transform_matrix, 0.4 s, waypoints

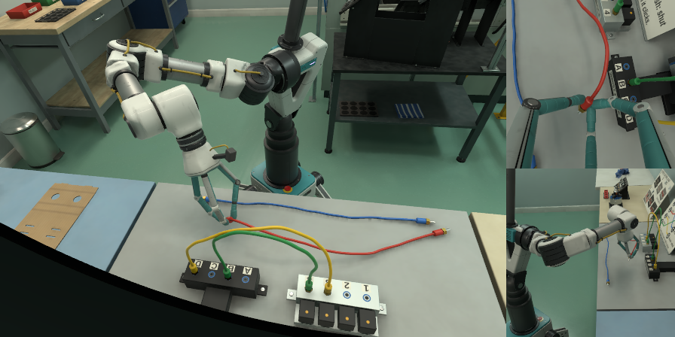R 401 -567 101, 40 -2 -92, -1 -100 2, 8, tips 0 -16 199, 3 6 196, -7 5 197. Base. Camera 814 -771 712, -58 42 -70, 65 76 -8
matrix: 0.918 -0.011 0.397 0.401 -0.001 -1.000 -0.024 -0.567 0.397 0.022 -0.918 0.101; gripper: 0.008; thumb: 0.000 -0.016 0.199; index: 0.003 0.006 0.196; middle: -0.007 0.005 0.197
base: 0.000 0.000 0.000

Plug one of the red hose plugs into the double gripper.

matrix: 0.621 -0.408 0.670 0.447 -0.267 -0.913 -0.308 -0.576 0.737 0.012 -0.676 0.111; gripper: 0.034; thumb: 0.001 0.020 0.184; index: -0.019 -0.024 0.178; middle: 0.012 -0.019 0.185
